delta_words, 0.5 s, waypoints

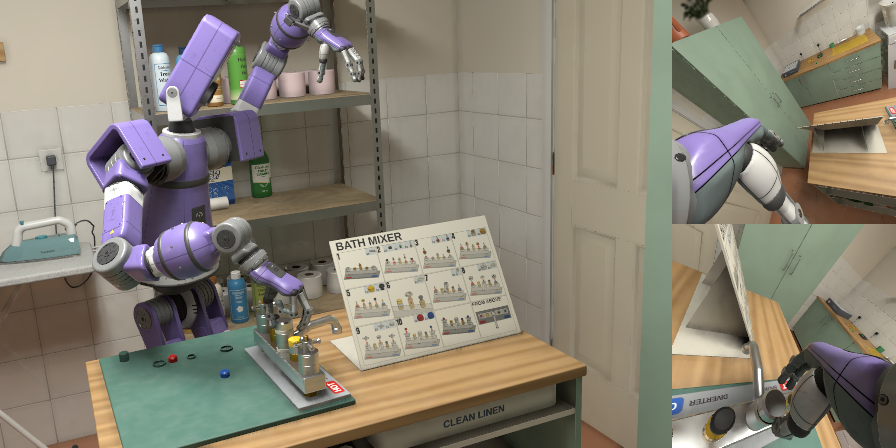R -139 567 1441, -1 100 0, 96 1 -28, 45, tips 8 15 124, 24 75 125, 6 75 125, -10 40 66. L -1 89 2011, 0 100 0, -84 0 54, 96, tips 15 12 123, 21 -106 124, 4 -106 125, -13 -107 122. Base. Camera 704, -2 24 97, 100 7 0

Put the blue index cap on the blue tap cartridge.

R left 23 up 1 away 12 ccw 20 close 4t508504501i500501500m500500500r500500500 L left 1 away 1 tipaway 0 B500500501
